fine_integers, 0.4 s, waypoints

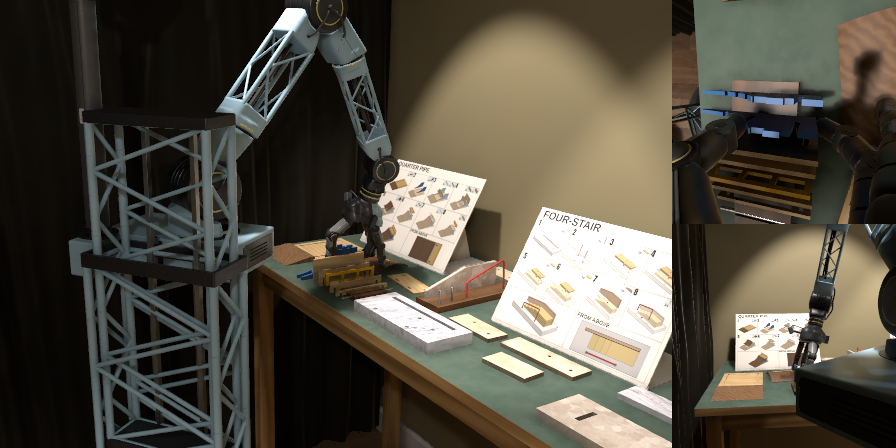R 519 -172 914, -1 34 -94, 77 -60 -23, 76, tips 0 -54 175, 30 104 172, 0 45 178, -30 104 172. Camera -1328 -897 1505, 90 37 -25, 38 -92 1
51896,-17188,91406,-25481,-12036,-1899,7587,0,-5375,17548,3034,10365,17232,0,4542,17829,-3035,10364,17234

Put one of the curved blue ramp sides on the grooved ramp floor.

51906,-17193,91734,-25478,-12036,-1899,6091,0,-4410,17486,3034,9452,17573,0,3114,17660,-3034,9450,17574
